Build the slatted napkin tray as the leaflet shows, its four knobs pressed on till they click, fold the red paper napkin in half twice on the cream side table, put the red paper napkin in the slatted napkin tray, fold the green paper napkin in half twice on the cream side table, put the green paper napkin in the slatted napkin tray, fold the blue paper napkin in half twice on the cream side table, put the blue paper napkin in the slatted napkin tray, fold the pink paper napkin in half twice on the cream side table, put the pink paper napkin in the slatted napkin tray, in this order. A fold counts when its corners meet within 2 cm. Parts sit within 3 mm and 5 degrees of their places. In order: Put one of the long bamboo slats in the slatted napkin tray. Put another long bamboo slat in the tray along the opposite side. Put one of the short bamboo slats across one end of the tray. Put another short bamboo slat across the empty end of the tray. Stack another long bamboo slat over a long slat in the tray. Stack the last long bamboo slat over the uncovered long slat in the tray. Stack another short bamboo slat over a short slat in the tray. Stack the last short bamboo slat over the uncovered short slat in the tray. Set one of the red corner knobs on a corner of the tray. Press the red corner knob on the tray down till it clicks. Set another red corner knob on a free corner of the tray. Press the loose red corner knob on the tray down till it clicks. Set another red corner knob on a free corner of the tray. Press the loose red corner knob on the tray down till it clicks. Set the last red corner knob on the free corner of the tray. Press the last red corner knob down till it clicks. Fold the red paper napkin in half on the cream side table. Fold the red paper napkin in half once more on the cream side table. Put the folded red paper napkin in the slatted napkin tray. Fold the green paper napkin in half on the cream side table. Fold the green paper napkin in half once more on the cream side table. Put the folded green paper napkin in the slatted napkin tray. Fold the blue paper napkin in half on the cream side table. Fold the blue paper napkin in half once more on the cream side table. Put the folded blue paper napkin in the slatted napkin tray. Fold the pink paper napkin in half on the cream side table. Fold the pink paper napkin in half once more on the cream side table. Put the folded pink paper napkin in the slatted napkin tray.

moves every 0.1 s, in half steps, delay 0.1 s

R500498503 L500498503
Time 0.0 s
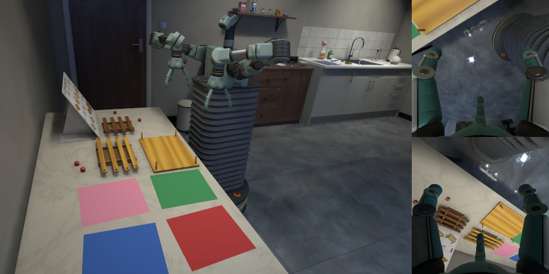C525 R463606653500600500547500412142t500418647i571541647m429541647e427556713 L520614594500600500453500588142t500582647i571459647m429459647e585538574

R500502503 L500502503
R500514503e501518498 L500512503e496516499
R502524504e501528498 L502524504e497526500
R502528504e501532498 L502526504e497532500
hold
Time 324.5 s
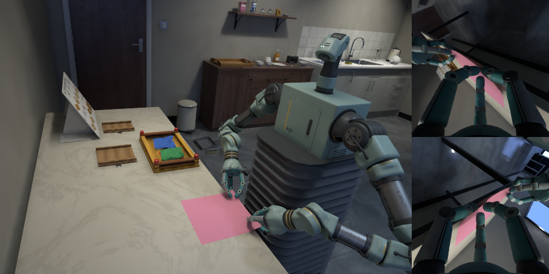C525 R542670480505560420504420440009t500487646i511506647m489506647e544649596 L558670444444560558541580457006t500509647i508495647m488493646e654636381

Rt500504500i495498500m505498500 Lt500495500i495503500m504503500
R500496503t500504500i495497500m505498500 Lt500494499i494504499m504503500
Rt500504500i495497500m505497500 Lt500493499i497503498m504502500
Rt500505500i495497499m505497499 Lt500497499m504502500
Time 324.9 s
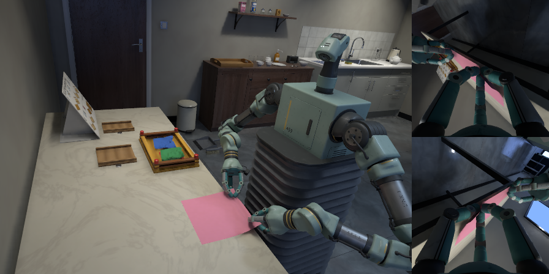C525 R542670481505560420504420440001t500491647i507504648m493504648e544649596 L558670444444560558541580457002t500507649i507494649m492495647e654635380

Rt500506500i494496499m506496499 Lt500497498m505503499
Rt500504499 Lm506504499
Rt500507496i491494495m509494495 Lm506504499
Rt500511494i487492492m513492492 Lm507504498
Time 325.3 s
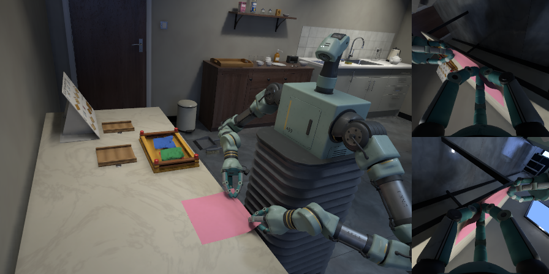C525 R542670481505560420504420440000t500491649i506504649m494504649e544649596 L558670444445560558542580457001t500508648i507494648m493496648e654635380

Rt500511495i488493493 Lt500493497i493505496m506504496
Lt500490495i489507494m509506493
hold
hold
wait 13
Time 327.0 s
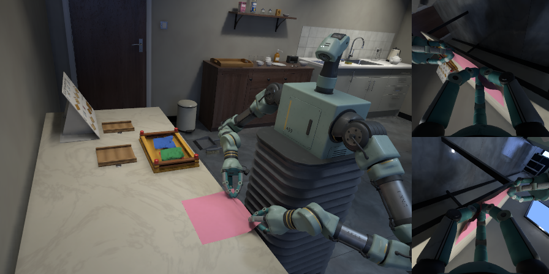C525 R542670481505560420504420440000t500491648i506504649m495505649e544649596 L558670444445560558542580457000t500507648i505494648m494495648e654635380

hold
hold
hold
hold
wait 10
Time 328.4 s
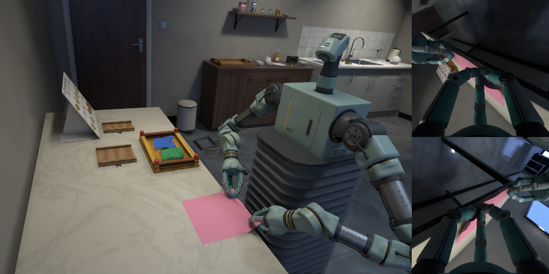C525 R542670481505560420504420440000t500491648i506504649m495505649e544649596 L558670444445560558542580457000t500507648i505494648m494495648e654635380

hold
hold
hold
hold
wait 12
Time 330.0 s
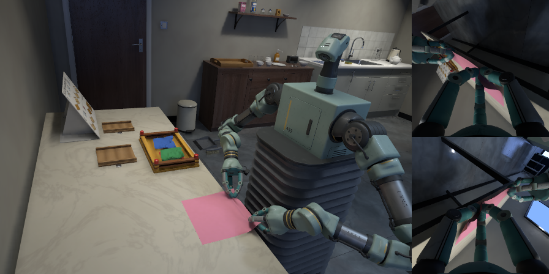C525 R542670481505560420504420440000t500491648i506504649m495505649e544649596 L558670444445560558542580457000t500507648i505494648m494495648e654635380

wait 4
R497486498505500486500e478494486 L496486499507500488500
R490474493510500473500 L487476498515500473500
R483462490514500461500 L479464495520500463500
R478460489514500454500 L476460492525500456500
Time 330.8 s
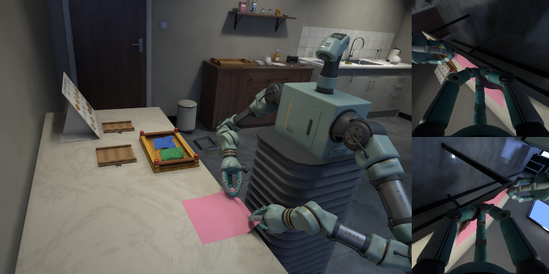C525 R540666479514563424492424436000t500491648i506504649m495505649e538646593 L556667443453563562553576463000t500507648i505494648m494495648e648634378

R474458488515502449500 L473456490529498454500
R471454489514504444500 L468454489531498451500
R465450484515506439500 L462450487535496449500e416482485
R459448482514508434500 L455448484539492447500e416484490
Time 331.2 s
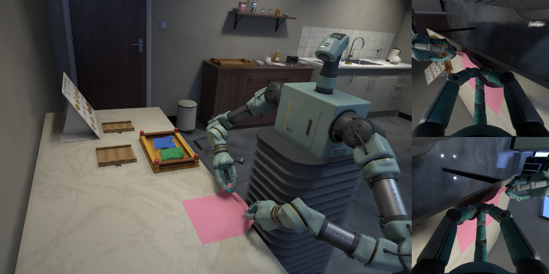C525 R535660477533562428468436430000t500491648i506504649m495505649e526639588 L551659442469561573573564477000t500507648i505494648m494495648e636629374

R449446478514512428500 L448446479543488442500e415486494
R445448477513514425500 L442448477545484439500
R439454475515520422500 L437454474548480436500
R436462475517524420500 L433462473549476434500
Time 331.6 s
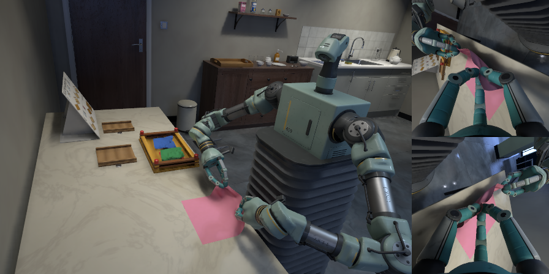C525 R526652473550550429439462430000t500491648i506504649m495505649e518633582 L541652438482549585593538498000t500507648i505493648m494495648e622627373

R432476474518530421500 L431476472546472432500
R432490474520534423500 L431490472543468432500
R435506474525536426500 L433504473537464433500
R439516475527538430500 L437516474532462434500
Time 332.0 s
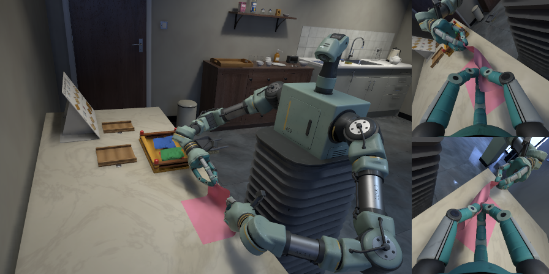C525 R516650469555536425420497440000t500491648i506504649m495505649e515632577 L531649434483536592598503518000t500508648i504493648m494495648e612626374

R444526478531538438500 L443526476526462435500e462514521
R450532480532536444500 L449532478521464438500e465524527
R456534485532534449500 L457536481516466442500e473526527
R462536487533530455500 L462536484510468446500e473516520
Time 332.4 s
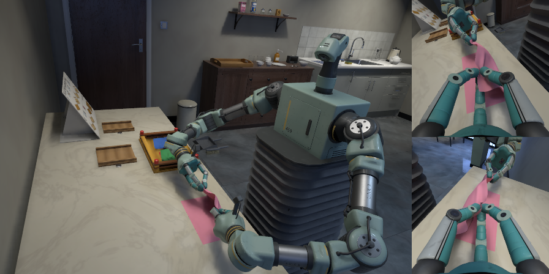C525 R506655465550531420416539462000t500492648i506504649m495506649e514631573 L521655429475531592585461536000t500508648i504493648m493495648e606628378

R468534489534528461500 L468534486506472448500
R473532490533526465500 L473532490503474452500
R479528492533524469500 L477528491500478456500
R482526494530520473500 L482526491500480460500
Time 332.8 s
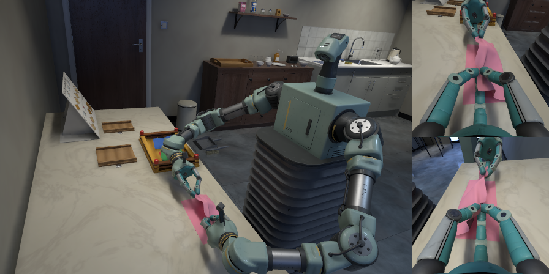C525 R502661464546536419421559481000t500492648i506504649m495506649e512629571 L516661427471536589567441545000t500508648i504493648m493495648e603628379

R490516497520512483500 L489516494499486472500
R496508499512506491500
L500500500
hold
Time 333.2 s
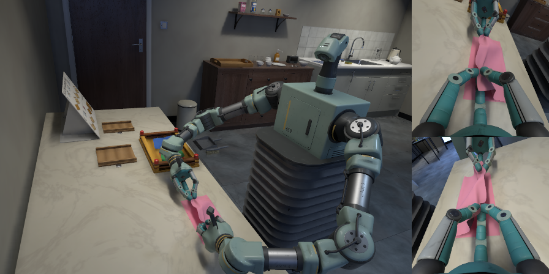C525 R500663463545540420426566491000t500492648i506504649m495506649e511628570 L514663426471540587556434550000t500508648i504493648m493495648e601627379

R502496501
hold
hold
hold
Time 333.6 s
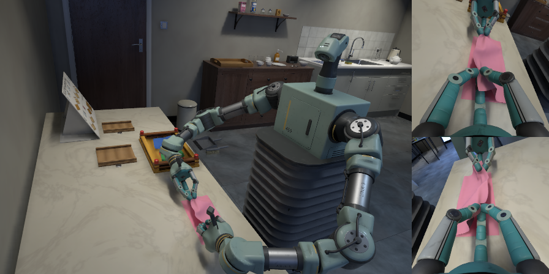C525 R500663463545540420426566492000t500492648i506504649m495506649e511628570 L515663426471540587556434550000t500508648i504493648m493495648e602627379

hold
hold
hold
hold
hold
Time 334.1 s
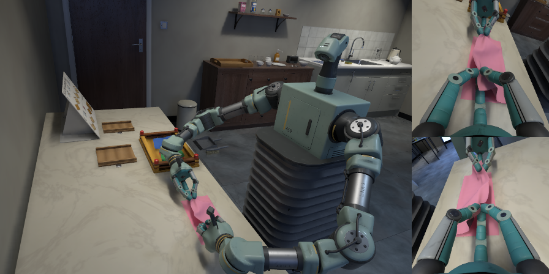C525 R500663463545540420426566492000t500492648i506504649m495506649e511628570 L515663426471540587556434550000t500508648i504493648m493495648e602627379

hold
hold
hold
hold
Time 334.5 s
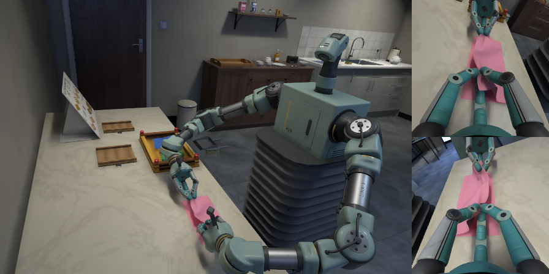C525 R500663463545540420426566492000t500492648i506504649m495506649e511628570 L515663426471540587556434550000t500508648i504493648m493495648e602627379

hold
hold
hold
hold
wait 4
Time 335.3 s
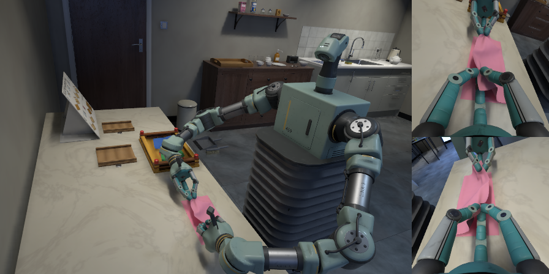C525 R500663463545540420426566492000t500492648i506504649m495506649e511628570 L515663426471540587556434550000t500508648i504493648m493495648e602627379

hold
hold
hold
hold
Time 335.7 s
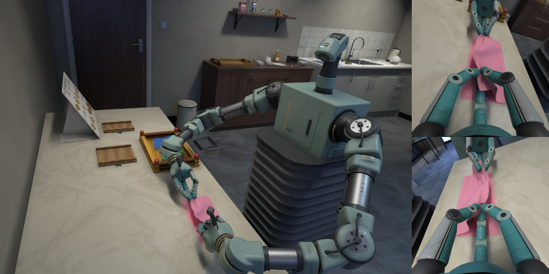C525 R500663463545540420426566492000t500492648i506504649m495506649e511628570 L515663426471540587556434550000t500508648i504493648m493495648e602627379

hold
hold
hold
hold
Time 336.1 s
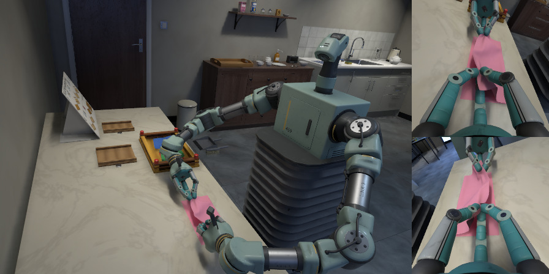C525 R500663463545540420426566492000t500492648i506504649m495506649e511628570 L515663426471540587556434550000t500508648i504493648m493495648e602627379

hold
hold
hold
hold
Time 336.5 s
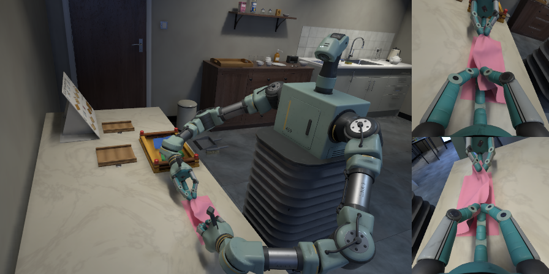C525 R500663463545540420426566492000t500492648i506504649m495506649e511628570 L515663426471540587556434550000t500508648i504493648m493495648e602627379

hold
hold
hold
hold
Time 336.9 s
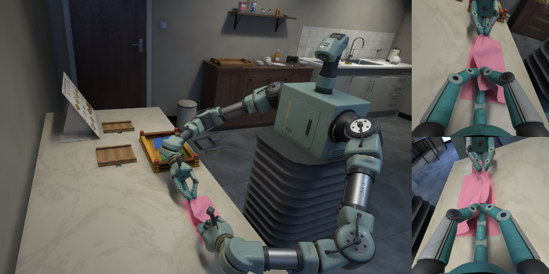C525 R500663463545540420426566492000t500492648i506504649m495506649e511628570 L515663426471540587556434550000t500508648i504493648m493495648e602627379

hold
hold
hold
hold
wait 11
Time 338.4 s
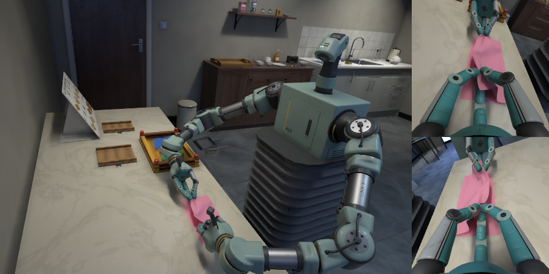C525 R500663463545540420426566492000t500492648i506504649m495506649e511628570 L515663426471540587556434550000t500508648i504493648m493495648e602627379

hold
hold
hold
hold
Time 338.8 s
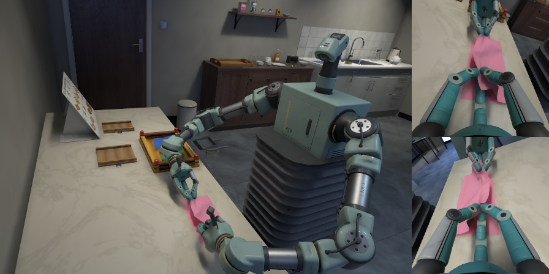C525 R500663463545540420426566492000t500492648i506504649m495506649e511628570 L515663426471540587556434550000t500508648i504493648m493495648e602627379

hold
hold
hold
hold
hold
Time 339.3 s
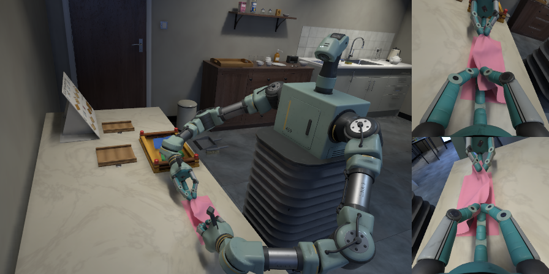C525 R500663463545540420426566492000t500492648i506504649m495506649e511628570 L515663426471540587556434550000t500508648i504493648m493495648e602627379

hold
hold
hold
hold
hold
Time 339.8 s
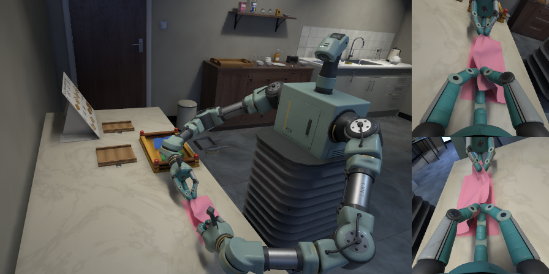C525 R500663463545540420426566492000t500492648i506504649m495506649e511628570 L515663426471540587556434550000t500508648i504493648m493495648e602627379

hold
hold
hold
hold
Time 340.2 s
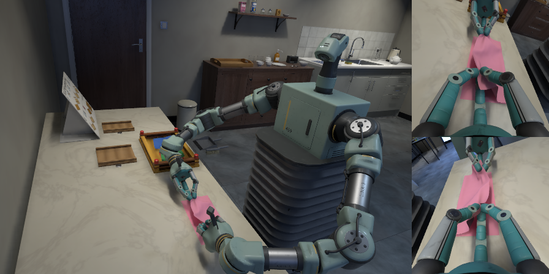C525 R500663463545540420426566492000t500492648i506504649m495506649e511628570 L515663426471540587556434550000t500508648i504493648m493495648e602627379

hold
hold
hold
hold
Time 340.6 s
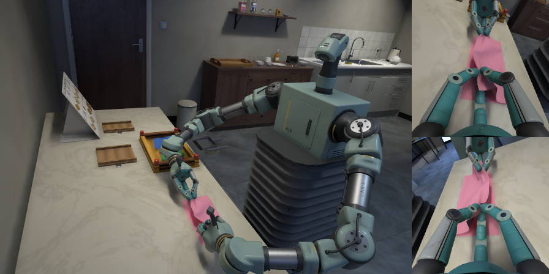C525 R500663463545540420426566492000t500492648i506504649m495506649e511628570 L515663426471540587556434550000t500508648i504493648m493495648e602627379

hold
hold
hold
hold
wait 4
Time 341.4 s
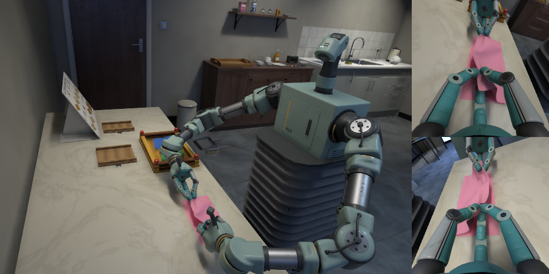C525 R500663463545540420426566492000t500492648i506504649m495506649e511628570 L515663426471540587556434550000t500508648i504493648m493495648e602627379

hold
hold
hold
hold
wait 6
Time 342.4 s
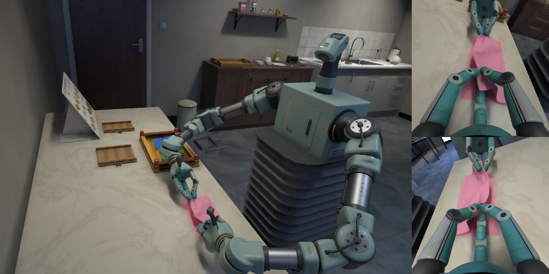C525 R500663463545540420426566492000t500492648i506504649m495506649e511628570 L515663426471540587556434550000t500508648i504493648m493495648e602627379

hold
hold
hold
hold
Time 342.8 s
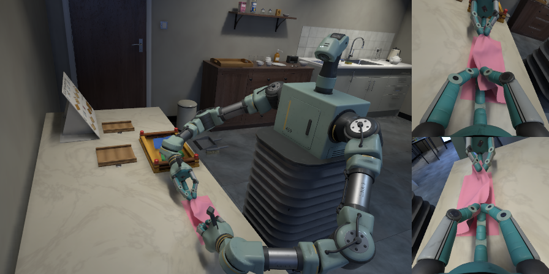C525 R500663463545540420426566492000t500492648i506504649m495506649e511628570 L515663426471540587556434550000t500508648i504493648m493495648e602627379

hold
hold
hold
hold
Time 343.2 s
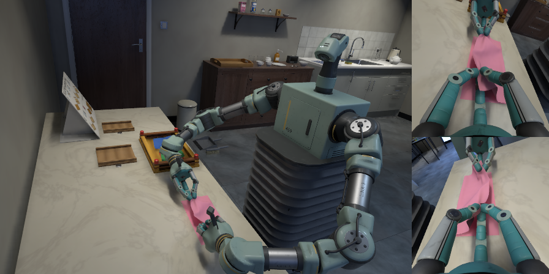C525 R500663463545540420426566492000t500492648i506504649m495506649e511628570 L515663426471540587556434550000t500508648i504493648m493495648e602627379

hold
R496506499509506492500 L494504498500496487500
R488512496518510486500 L486512495499492477500
R486516495523512482500 L485516494499490472500
R490514497521510485500m511491493 L488514493498490476500i493508495
R496506499t500506497i493496495m506494495 L495506496497494483500t500495497i497506496m505504496
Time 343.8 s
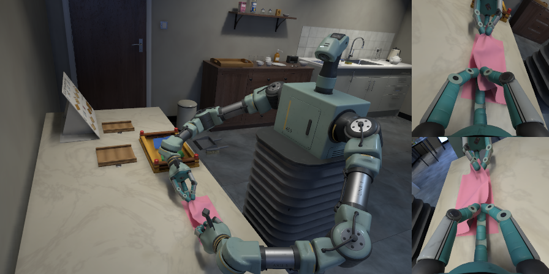C525 R498665462544544422430572501000t500492648i506504649m495506649e509626567 L513665425472544586547428552000t500508648i504493648m493495648e598625380

R499498502t500498498i502501497m497499497 L498496499t500503498i504501498m498500498
R502492501503500500500t500492498i508504498m491502498 L502490501t500509499i510498499m493497499
R502490504t500491499i509504499m490503499 L504490501t500509499i510498499m492496499
R497490515i508504500 L508490489t500507500i507497500
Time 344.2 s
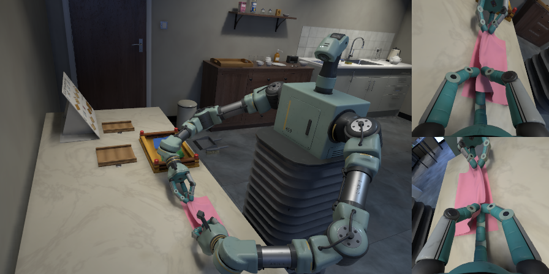C525 R498666462544546423432574505008t500487647i510506646m490506647e508625567 L512666425473546585541426553008t500513646i510493646m490494646e597624379

R489494529i504502500 L515494473t500502500e506508502
R480496547m499501500 L522496454i501499501e510508500
R475496564 L530496440e516510499
R470490575t500501500 L535490429e516502495
